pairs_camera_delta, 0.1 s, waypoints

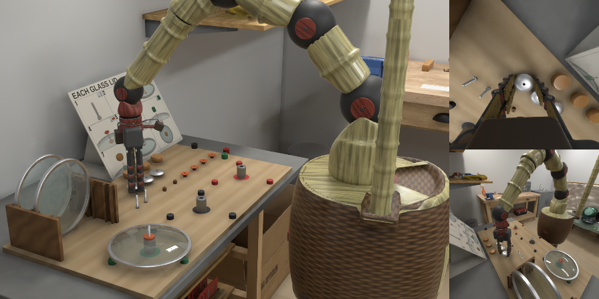R -264 94 1755, 0 93 36, -30 -35 89, 45. Base. Camera 772, 1 -93 -37

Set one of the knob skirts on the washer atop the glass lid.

position x=+2 y=-15 z=-11 rotation rx=+0.1 ry=+0.1 rz=+0.2 grip=-4 | base forward=+0 left=+0 turn_left=+0.0
